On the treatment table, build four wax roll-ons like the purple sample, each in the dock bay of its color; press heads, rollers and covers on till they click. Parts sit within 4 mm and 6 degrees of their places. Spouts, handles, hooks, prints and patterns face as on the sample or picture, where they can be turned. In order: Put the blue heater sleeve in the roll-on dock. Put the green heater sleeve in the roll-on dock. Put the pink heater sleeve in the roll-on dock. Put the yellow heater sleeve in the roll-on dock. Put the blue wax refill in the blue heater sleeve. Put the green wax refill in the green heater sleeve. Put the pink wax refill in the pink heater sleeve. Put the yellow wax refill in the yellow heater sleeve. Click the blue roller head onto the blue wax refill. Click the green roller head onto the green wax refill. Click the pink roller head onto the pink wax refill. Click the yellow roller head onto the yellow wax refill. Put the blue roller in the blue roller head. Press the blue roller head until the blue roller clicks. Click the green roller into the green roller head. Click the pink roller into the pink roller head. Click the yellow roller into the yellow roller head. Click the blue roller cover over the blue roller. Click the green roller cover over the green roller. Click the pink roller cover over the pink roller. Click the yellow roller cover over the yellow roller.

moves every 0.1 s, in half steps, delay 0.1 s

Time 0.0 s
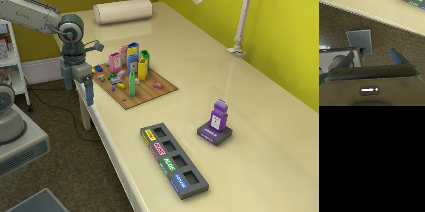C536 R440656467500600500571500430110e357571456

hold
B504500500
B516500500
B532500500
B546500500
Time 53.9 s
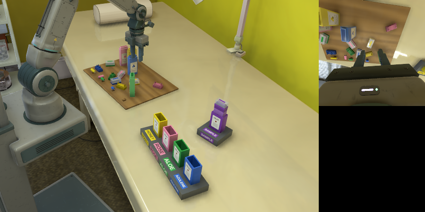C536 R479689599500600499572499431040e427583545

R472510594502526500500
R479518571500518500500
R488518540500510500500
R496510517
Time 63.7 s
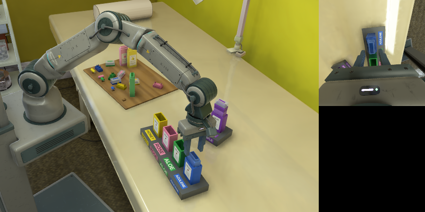C536 R534687442500600500409500459040e466604494

R453494606500508502500
R451500606500510502500
R451502606500510500500
R451502608500510500500
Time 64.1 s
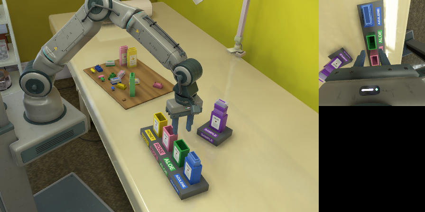C536 R524684463500600500407500464040e456592509

R451502608500508502500
R453502606500508502500
R453502606500510500500
R453502606502510500500
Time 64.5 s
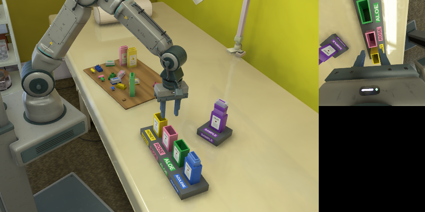C536 R515685485500600499405500470040e445584519

R451502606502508500500
R453504606500508502500
R453504608500510502500
R451504608500510500500
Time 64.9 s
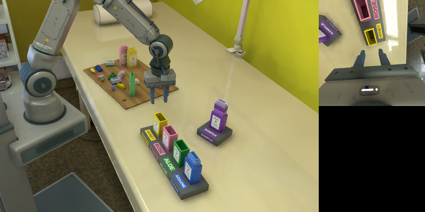C536 R505685507500600500403500476040e433579526

R451504606502508500500
R451504606502508500500
R455506605500508500500
R453508608500510502500
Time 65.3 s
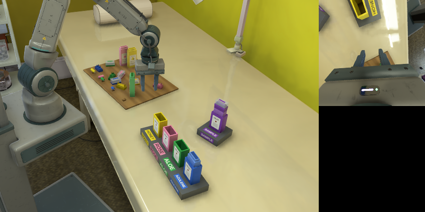C536 R495686529500600500401500483040e423576530

R451506608500510502500
R451506606502510500500
R451506606502508500500
R453508606500508500500
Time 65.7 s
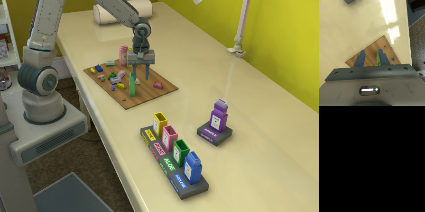C536 R486688549500600499401500489040e416576536

R460514593500506500500
R469522568
R482520538
R494510517
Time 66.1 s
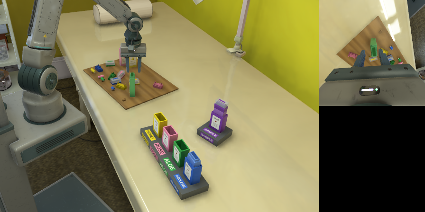C536 R477691570500600499400500494040e413577543

hold
hold
hold
hold
